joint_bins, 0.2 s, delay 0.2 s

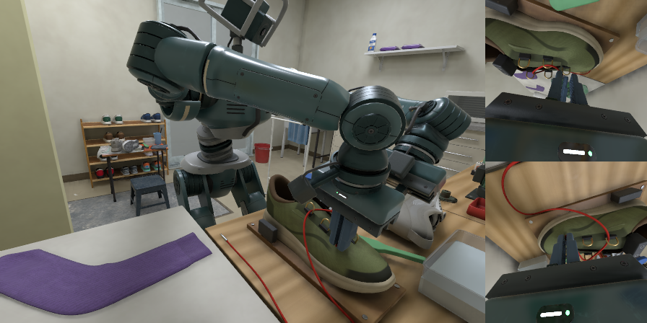R joints 101 23 -115 63 -56 76 123, 559 -134 899, -14 22 -97, -99 1 14, 5. L joints 87 8 -88 52 -61 70 130, 564 -66 923, -12 -60 -79, 99 -1 -14, 16. Torso joints 336. Base. Camera 722 -453 1129, -77 55 -31, 57 82 5

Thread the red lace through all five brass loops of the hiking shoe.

128 128 128 128 128 128 128 0 128 128 128 128 128 128 128 36 128 128 128 128
